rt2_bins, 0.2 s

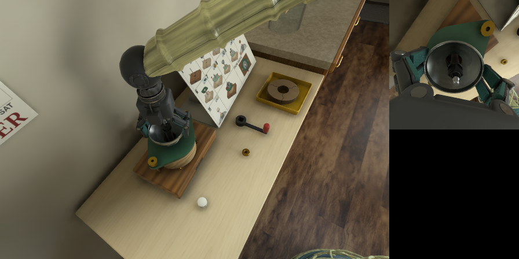R 848 -23 171, 0 -1 -100, -84 -55 0, 106. Camera 526 183 675, 41 -41 -82, -80 -58 -12

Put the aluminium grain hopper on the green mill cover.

0 128 126 126 127 127 128 24
